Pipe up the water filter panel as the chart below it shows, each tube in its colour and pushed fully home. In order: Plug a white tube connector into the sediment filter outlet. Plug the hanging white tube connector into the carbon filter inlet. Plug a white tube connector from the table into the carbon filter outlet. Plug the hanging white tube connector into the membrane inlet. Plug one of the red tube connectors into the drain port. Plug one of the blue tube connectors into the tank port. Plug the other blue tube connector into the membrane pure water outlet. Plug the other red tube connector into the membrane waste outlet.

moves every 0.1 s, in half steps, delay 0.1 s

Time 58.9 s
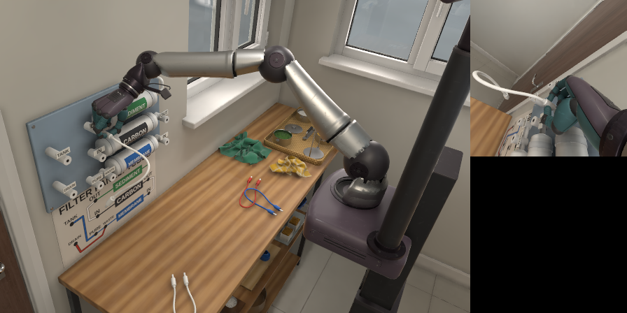C534 R426653484474596486446474420003t517533607i519557608m506545562r490543555l478542550e539599506

hold
hold
Rt500509496i503487491m500500501
Rt500511494i503485489
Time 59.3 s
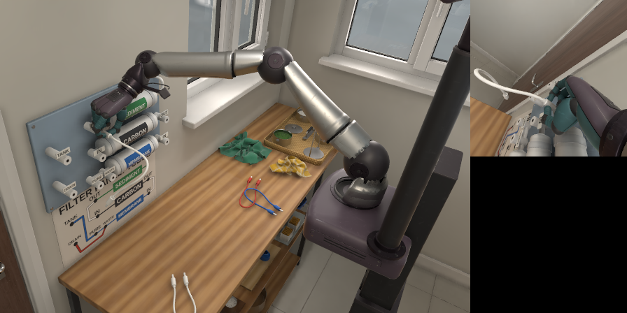C534 R425652484474596486446474420003t517533607i519557608m506545562r490543555l478542550e538599506

Rt501513493i504483488
Rt501516492i504482486
Rt502517490i504480484
Rt502519489i505479482
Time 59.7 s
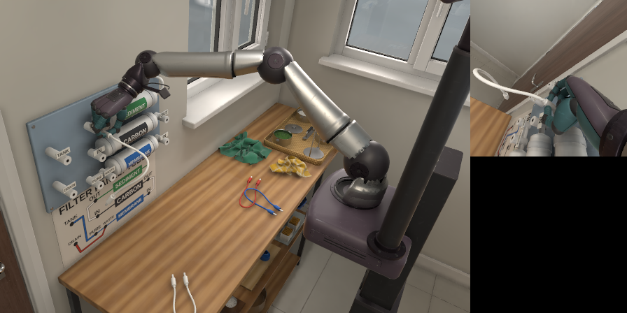C534 R425652484474596486446474420003t517533607i519557608m506545563r490543555l478542550e538599506

R501498504502500500500
R499498506502498500500
R496498507i505479483
R493498511
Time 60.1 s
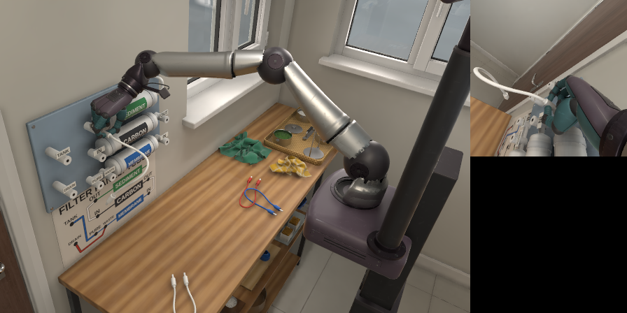C534 R425652484474596487446474420002t517533606i519557608m506545563r490543555l478542550e538600506

R491498512
R491498514
R492496517
R490498518
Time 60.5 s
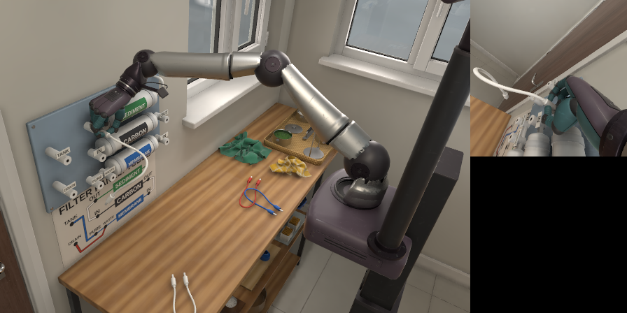C534 R424652485474596487447474419002t517533606i519557608m506545563r490543555l478542550e536602505

R489496520
R487496520t502520487i504480485
R486498517
hold
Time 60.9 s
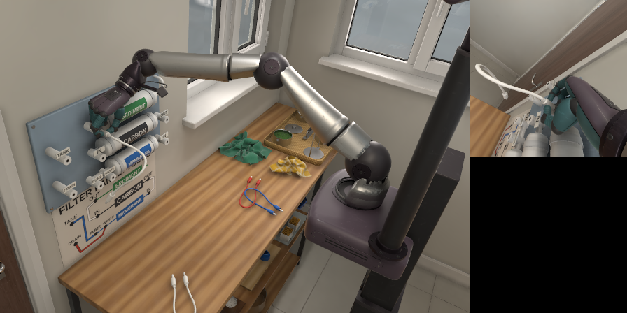C534 R423652485473596487448474419003t519533606i519557608m506545563r490543555l478542550e535603505

R486502517
R487502520
R487502522
R487500522
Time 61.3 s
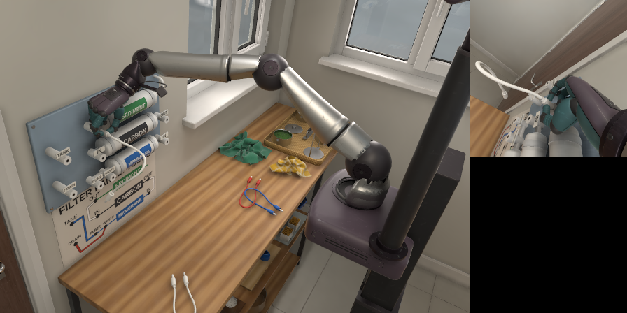C534 R423652485473595487448474419002t521534606i519557609m506545563r490543555l478542550e534604505

hold
hold
hold
R501500506t498515492i502485490
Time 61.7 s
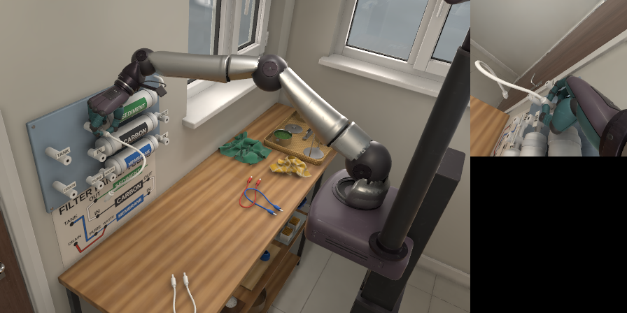C534 R422652486473595487448474419002t522534606i519557609m506545563r490543555l478542550e534604504

R511498496t499504498i500495498
R513498495t500499500i500501500
R513498495t500496501i500503499
R512500494t501494501i500506499
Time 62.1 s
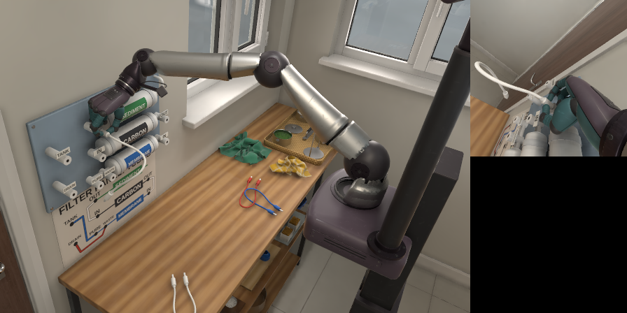C534 R423652486473595487447474419003t522533607i519558609m506545563r490543555l478542550e536601505

R516500493t498491499i499510498m500499505r500499502l500499501
R518500492498502500500t497496500i499507500m500499506r500498507l501498505
R523502491498504500500t496500499m500500506r500498505l501497505
R521502490i499500500m500500506r500499507l501498506
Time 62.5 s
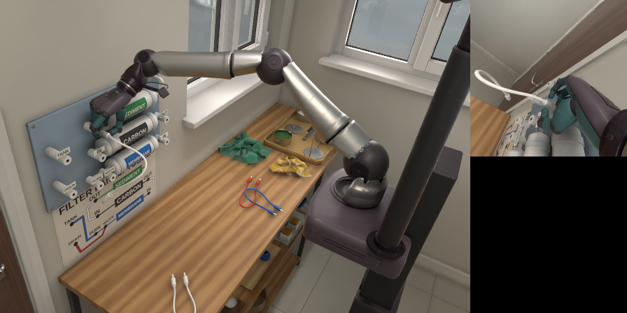C534 R425652484474596487446474420016t520525607i518567608m506544567r490542558l478541552e538600506

R518502492m500499505
R513500495m500499504r500500504l500500503
hold
R506498499m500500501l500500502
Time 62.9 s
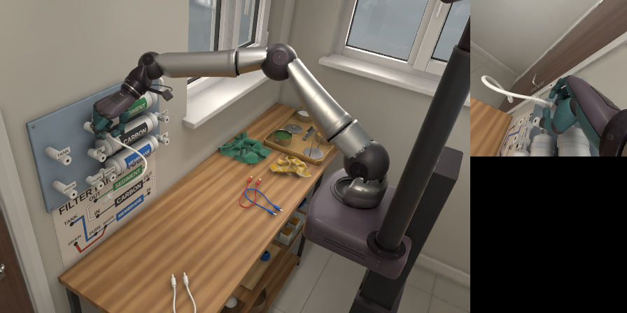C534 R427653483474596487445474421013t518527606i517567608m506544573r490541564l479539558e540597507

Rt499500500r500500501
hold
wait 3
R504498501500498500500t500505500i500495500
R504498501500496502500
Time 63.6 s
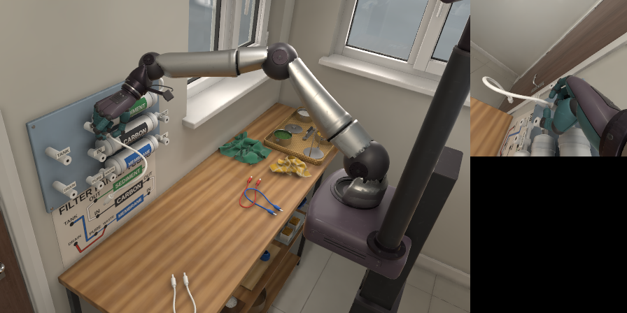C534 R427653483474596487445474421013t517527606i517567608m506544574r490541566l479539560e541596507

R504498501i501495500
Ri501495500
Ri501495500
Rt500501500i500495500
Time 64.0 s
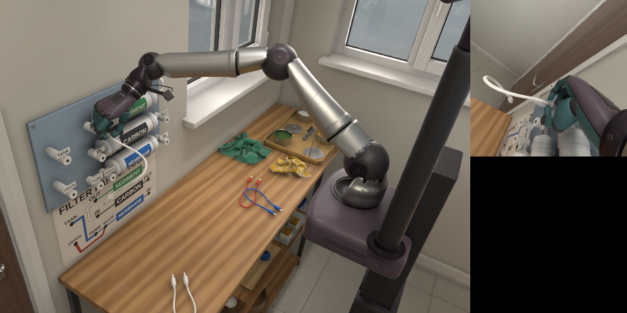C534 R427653483473595486447473420005t517532606i518562608m506544574r490541566l479539560e541597507

Rt500502500i500495500
Rt500503500i500495500
Rt501504500i501495500
Rt500502500i500499499
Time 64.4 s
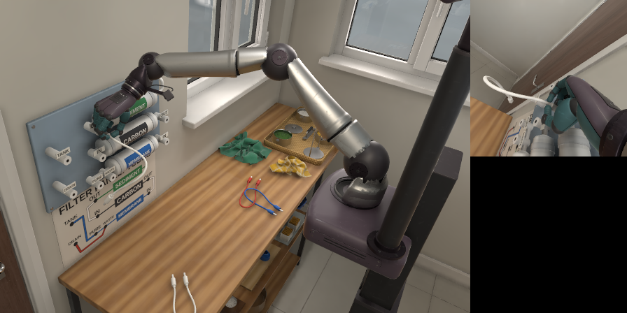C534 R427653483473595486447473420001t517534606i519556608m506543574r490541566l479539560e541597507

Rt501506497i501493496m500500499r500500499l500501499
R504498501t502512493i503487492m500500497r500500497l501500497
Rt502517490i504483489
Rm500500497r500500497l501501497
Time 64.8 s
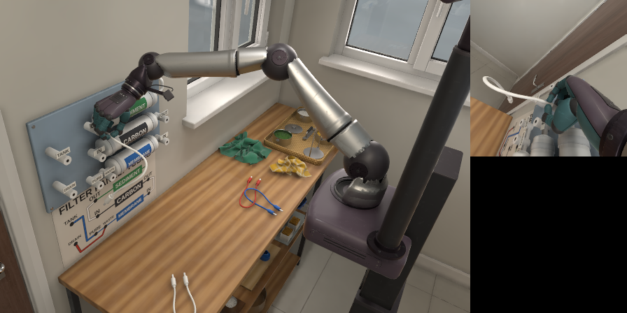C534 R427653483473595486447473420000t518536606i519554608m506543573r490541565l479539559e541597507

Ri504484489m500500497r500500497l501500497
Rm500500497
Rt502518489i504482487m500500497r500500497l500500498
R502498502t503520487i505480485m500500497r500500497l500500498
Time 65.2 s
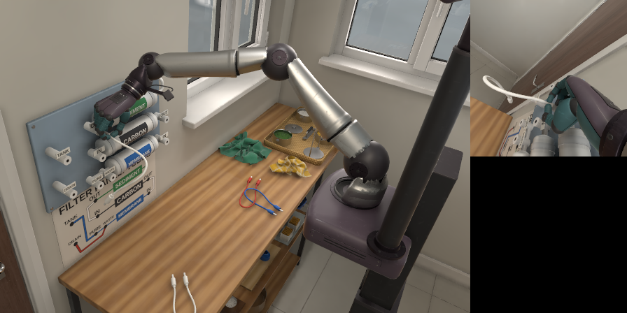C534 R427653483473595486447473420000t518536606i519554608m506544569r490540561l479539555e541597507

R499496506m500500497l500500498
R496496509m500500497r500501497l500501498
R493496515t503521487m500500497
R490496518m500501498
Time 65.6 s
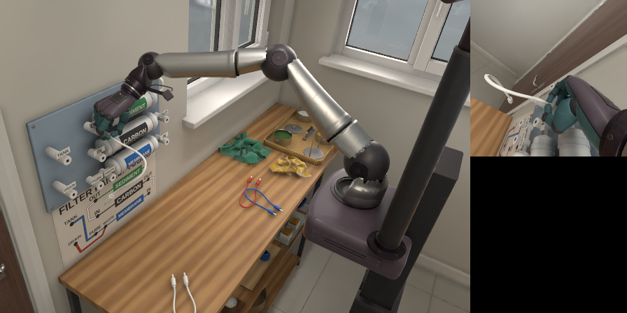C534 R427653482473595486447473419000t518537606i519553608m507544565r491541558l479539553e540598507

R489498520r499501499l500501499
R487496520
R488494518
R489494512r500501499l500501500
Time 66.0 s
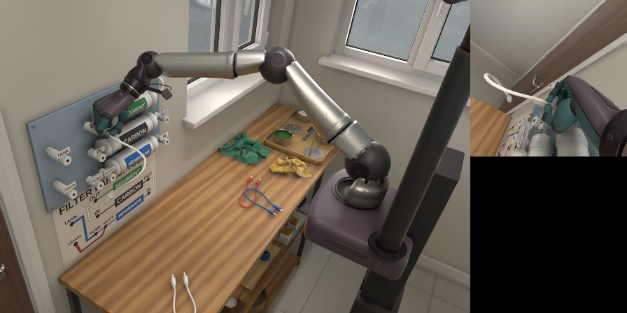C534 R426653484473595486447473419000t518537606i519554608m507545563r490542557l478541551e538600507

R489496514502502500500
R488498516
R488500518
R487498520
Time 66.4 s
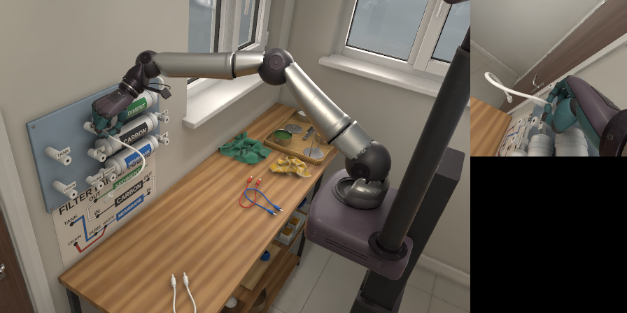C534 R426653483474596486447474419000t518537606i519553608m507545563r490543556l478542551e537600506

R487498522
hold
hold
hold
R495498511t502519488i504482486
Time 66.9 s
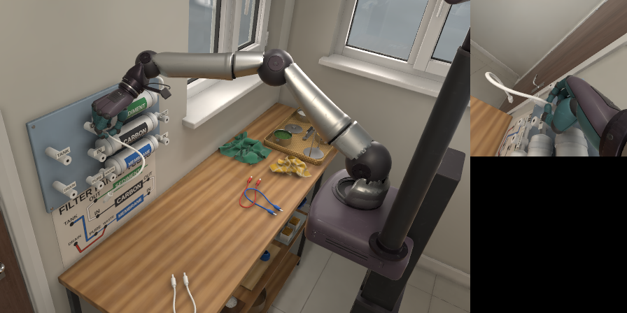C534 R426653483474596486448474419000t518537606i519553608m507545563r490543556l478542551e537601506

R505498503t500508495i501494494m500499504r500498502l501498502
R511498498t499495500i499509498m500499509r500498506l501498506
R513498495t499491500i498516500m500499507l501498507
R512496492t499488502i498516500
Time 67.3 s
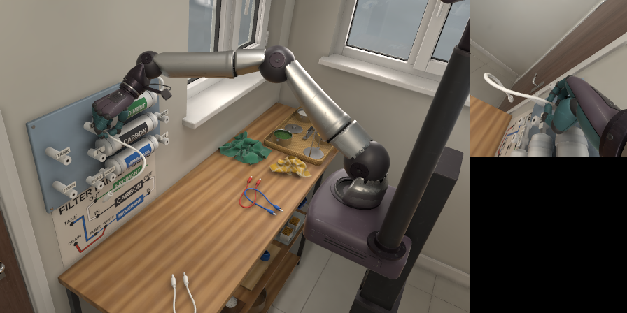C534 R426653484473596487447474420000t518535605i519558606m507543569r490541560l479540555e539599506

R512492492t499489503m500500502r500500502l500499504
R515482497498502500500t500495501i500503500m500500504r500500502l500500502
R520470504494504499500r500500502l500500501
R529462509488510499500i500498500r500500502
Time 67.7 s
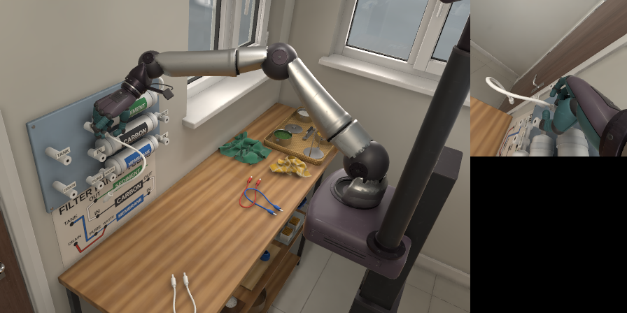C534 R428651483474596487446474420018t517524607i517571607m507543573r490540563l479539559e540597507

R537462508482516498500i500499500r500500502
R543468508476524497500r500500502
R545476508470528495500
R543484508468532495500
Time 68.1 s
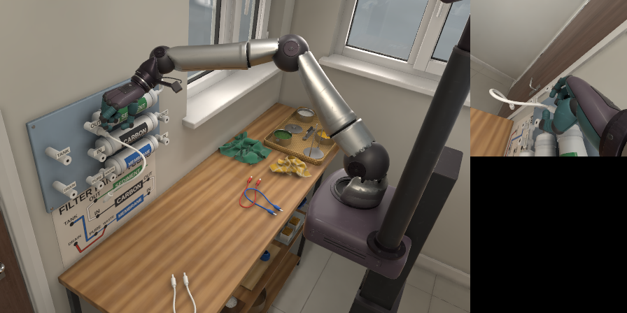C534 R433646483473594479438466429017t517524607i517570607m507543575r490540566l479539559e547591509

R543492508466532494500
R541498507466532496500
R543504508466530496500
R543510508466530496500
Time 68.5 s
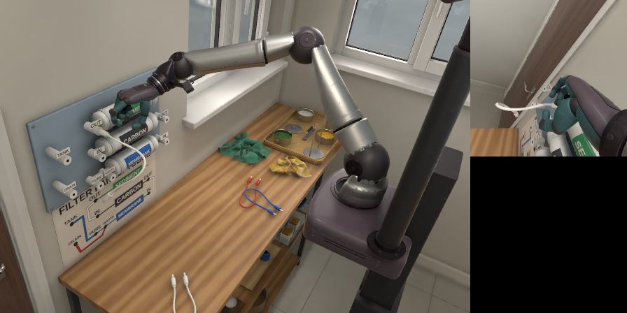C534 R440644484470589466425456450017t517524607i517570607m507543575r490540566l479539559e558587514

R545518508464530498500
R545530508462528497500
R547542511462526497500
R541552509462522497500
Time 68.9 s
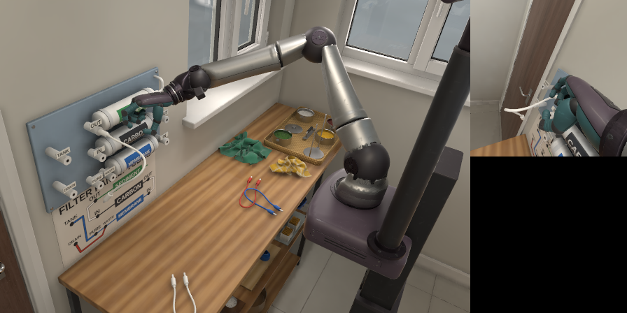C534 R447648485464581453418449474017t517524607i517570607m507543575r490540566l479539559e568588523

R531560507462520497500e534592577
R516554502466518498500e521598568
R504542499471516500500e510592554
R498524498
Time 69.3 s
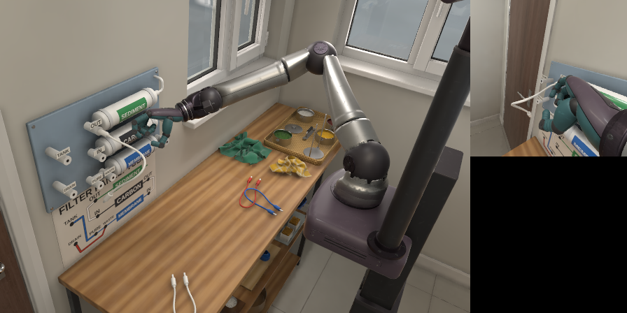C534 R451657486459570442416447495017t517524607i517570607m507543575r490540566l479539559e574602535

R500512498492504500500
R500502498
hold
hold
hold
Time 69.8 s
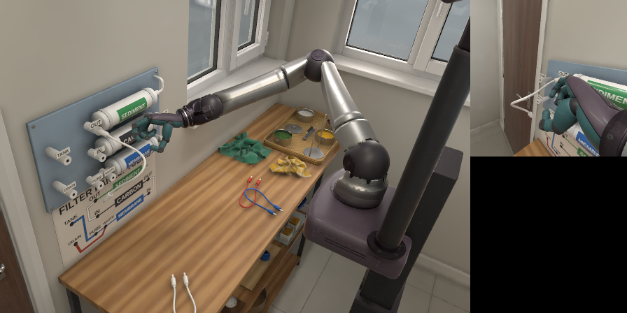C534 R451659485457567439415447501017t517524607i517570607m507543575r490540566l479539559e575610540

hold
R500500498
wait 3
R502500498
R502508498e500514502
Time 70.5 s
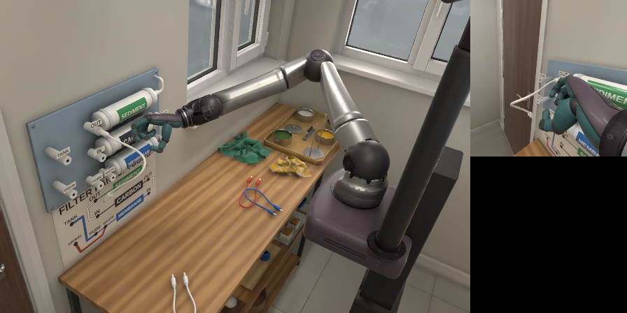C534 R450659485457567439415447501017t517524607i517570607m507543575r490540566l479539559e575610539

R502522498e500528502
R502540498e500546502
R502554498e499558504
R502562498e499564504
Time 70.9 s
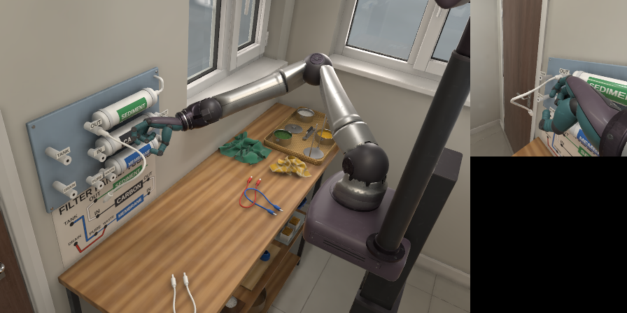C534 R450663485457567439415447501017t517524607i517570607m507543575r490540566l479539559e575614540

R502560498e500562502
R502558498e500560502
R502552498e500554500
R502550498e500550500
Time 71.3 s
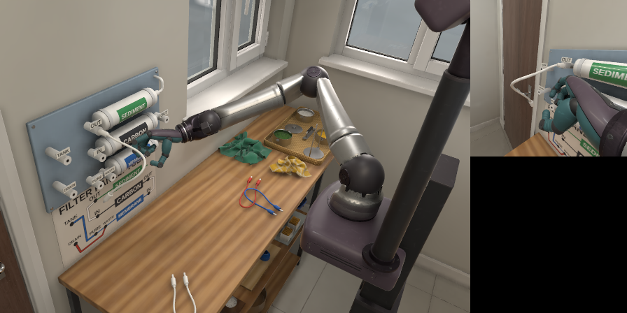C534 R450673485457567439415447501017t517524607i517570607m507543575r490540566l479539559e575625540

R502546498e500548498
R502538498e501538494
R502522498e501524494
Re501510496
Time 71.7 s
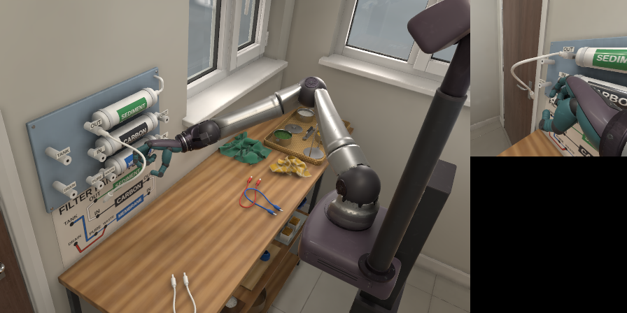C534 R450681485457567439415447501017t517524607i517570607m507543575r490540566l479539559e575633540

hold
hold
R496508499494504501500
R488518497487510501500
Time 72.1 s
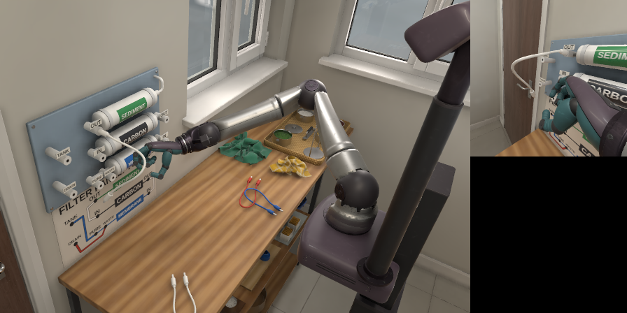C534 R450683485457567439415447501017t517524607i517570607m507543575r490540566l479539559e575634540

R475526492479514501500
R463528490475516502500
R453530483472518504500
R447530480470520504500
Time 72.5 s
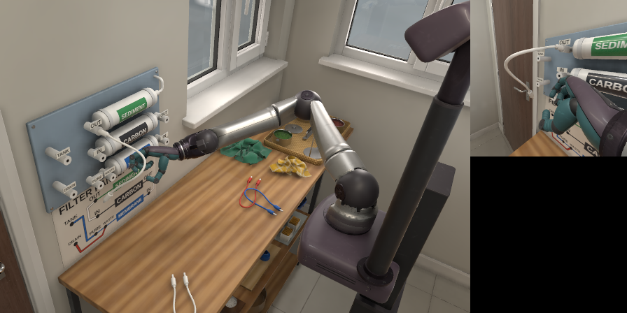C534 R446686484453560436416447512017t517524607i517570607m507543575r490540566l479539559e573649544

R447528474473520502500
R449524470475518502500
R460516466481514502500e467656456
R470510471e472612459
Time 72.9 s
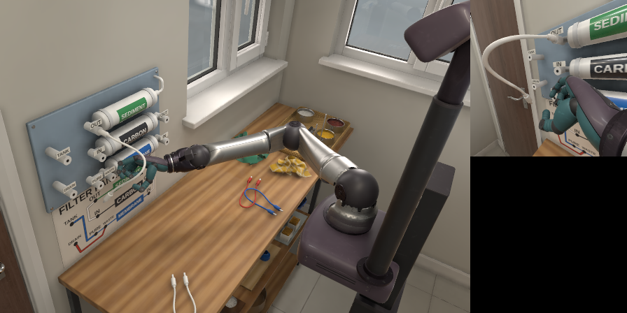C534 R436690480445549432419448529017t517524607i517570607m507543575r490540566l479539559e568680543

R483502478494504501500e480564471
R493500484e487534483
Re494516490
R501498496e497508495
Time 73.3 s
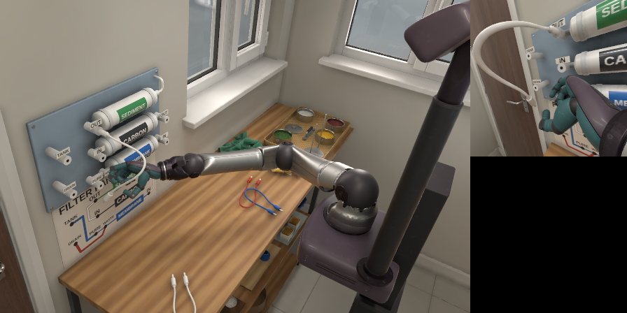C534 R432692476442545432421450535017t517524607i517570607m507543575r490540566l479539559e564694538

Re497502497
Re498500500
Re498498500
Re498498500
Re498498500
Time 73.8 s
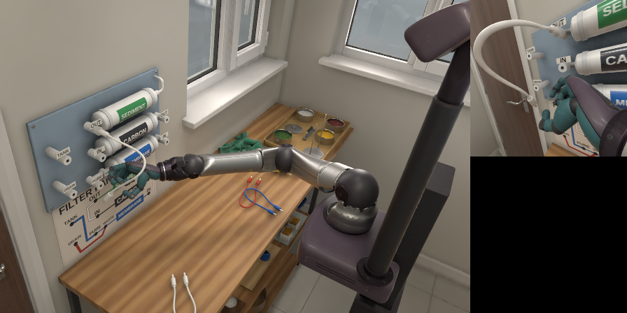C534 R432692475442544432421450535017t517524607i517570607m507543575r490540566l479539559e564695537

Re498498500
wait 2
R497496485501500504500
R491494469501498506500
R485492456501496506500
R484490453501498506500
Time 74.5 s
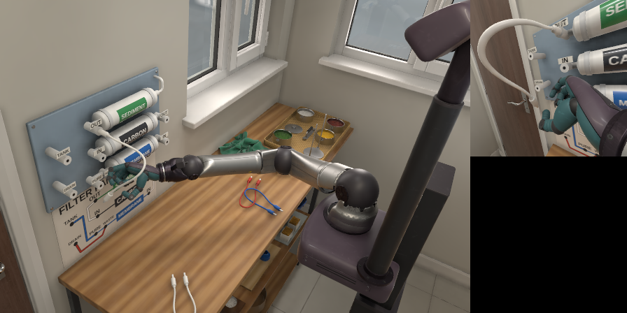C534 R431692473441544432421449534017t517524607i517570607m507543575r490540566l479539559e563697536

R487492456
R491492465e478514481
R497494479e484500490
hold
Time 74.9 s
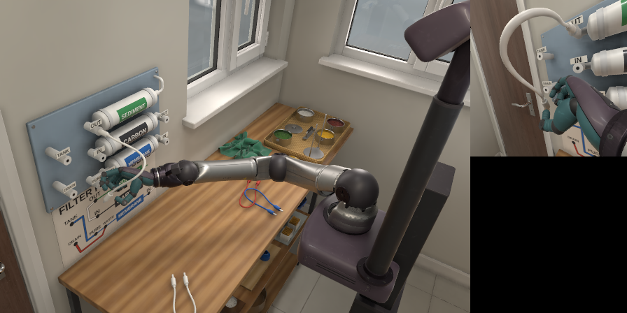C534 R428690466441542431422447533017t517524607i517570607m507543575r490540566l479539559e558701531

R501498494
hold
R502498498
hold
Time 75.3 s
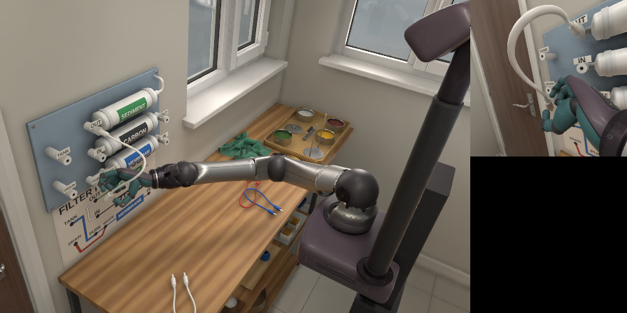C534 R428690464441542431422446534017t517524607i517570607m507543575r490540566l479539559e557701531

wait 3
R504498501
hold
hold
R504498501500498500500t500505500i500495501
hold
hold
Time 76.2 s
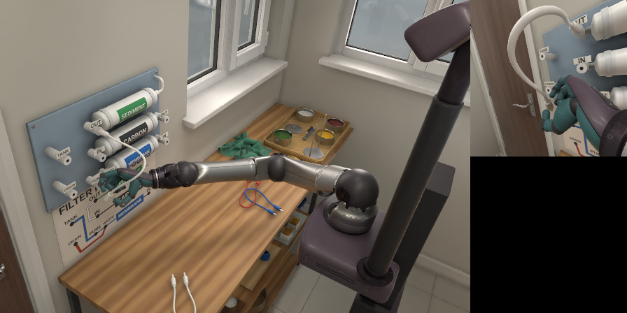C534 R428690464441542431422446533016t517525607i517569608m507543575r490540566l479539559e557701531

Ri501494500
Rt500501500i501494500
Rt500502500i501494500
Rt500503500i501494500
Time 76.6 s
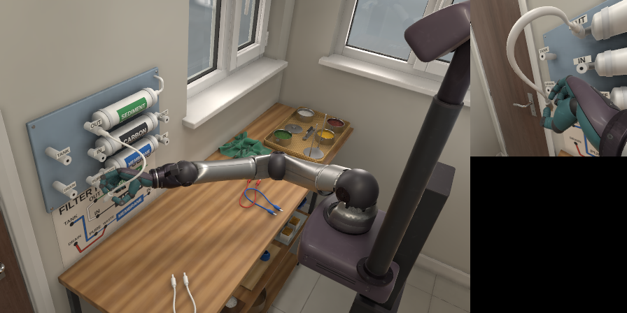C534 R428690464442542431422446533008t517529607i518562608m507543575r490540566l479539559e557700531

Rt500504500i500494500
Rt500502499i500499499
Rt501504497i501495496m500500498r500500499l500500499
Rt501510494i502490492m500500497r500500497l500500497
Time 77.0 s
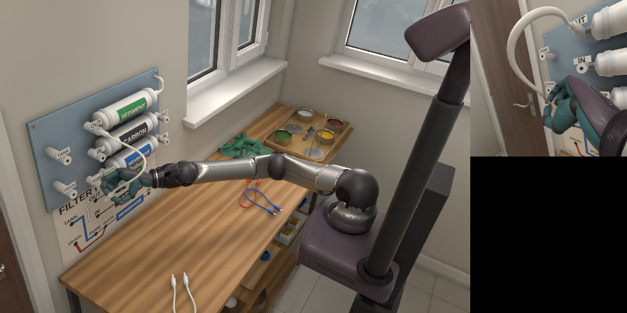C534 R428690464442542431422447533004t517531607i518557609m507543575r490540566l479539559e557700531

Rt502513493i503486491l501500497
Rt501513493m500500497r500500497
Rt501514492i503484491m500500497r500500497l501501498
Rm500500497l500500498
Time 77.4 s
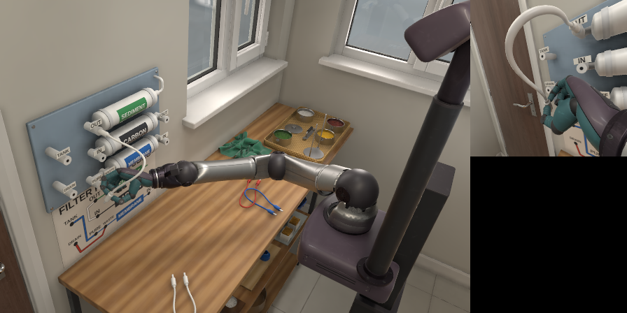C534 R428690464442542431422447533003t519532607i518558608m507543571r490540563l479539557e557700531

Rm500500497r500500497l500500498
Rm500500497r500500497l500500498
hold
R508494502500496502500m500500497r500501497l500501498
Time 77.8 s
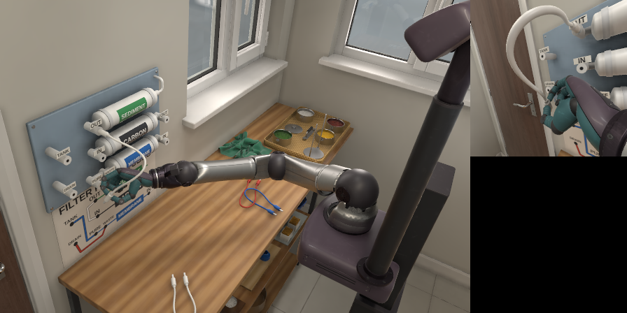C534 R428690464442542431422447533003t518532607i520557609m507543568r490540560l479540554e557700531

R517492508501492506500
R527486518502484511500
R537482529505478515500i502484490m500501498r499501499l500501499
R546476539507476522500
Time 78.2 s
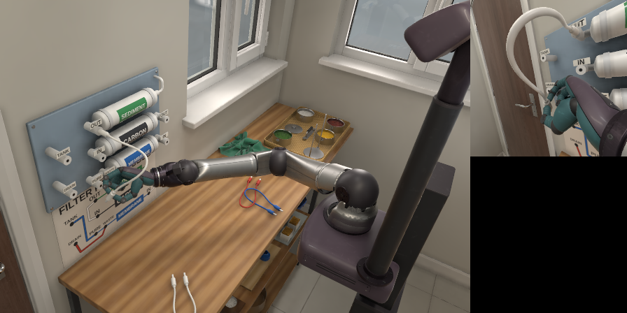C534 R430689465443541429422444529003t519533607i520557609m507544565r490541557l479541552e559695534

R553474545512474529500
R554472543517478535500t500515491m500501499r500501499
R548470540523482536500
R540470532527488537500
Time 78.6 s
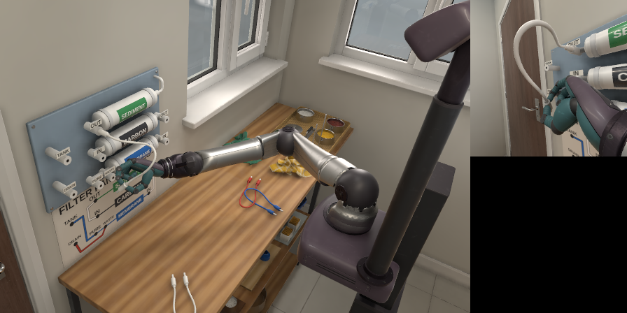C534 R438685472447538424429431515003t518532607i519557609m507545563r490542556l478542551e565679542

R531472526528494537500e524488512
R526474520530500538500e523500509
R521474517530506538500
R519472517531508536500
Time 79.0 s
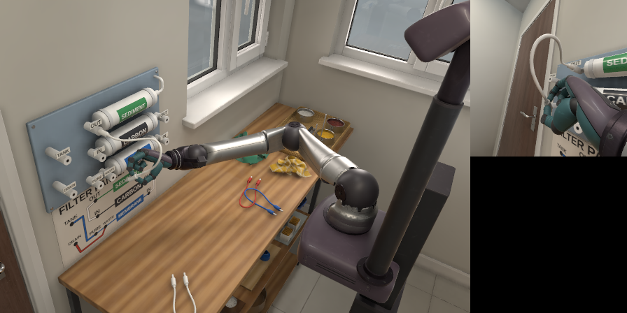C534 R443680477443538428445416499004t518533607i519558609m507545563r490542556l478542551e570677544

R516472518529512535500
R514472522529516535500
R512472521527518535500
R506470520525522534500
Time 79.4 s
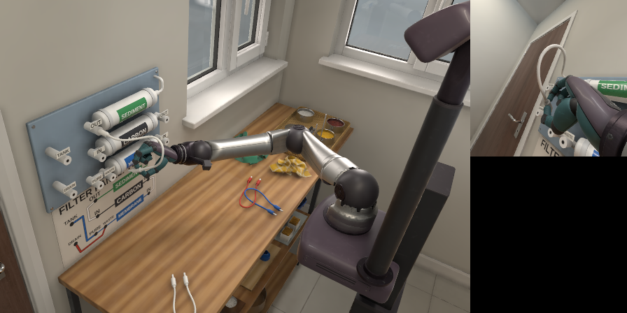C534 R445676481430537439463408486004t518533607i519558609m507545563r490542556l478542551e574681545

R501472521524526532500
R491472521522528530500
R478476524521530525500
R466482523518524520500
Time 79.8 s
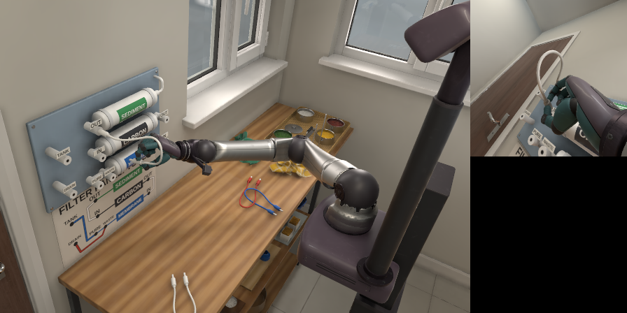C534 R445671485416531455478405476003t518533607i519558609m507545563r490542556l478542551e576691543

R459490519511516513500
R464496514506510508500
R476498507
R487498503502502502500
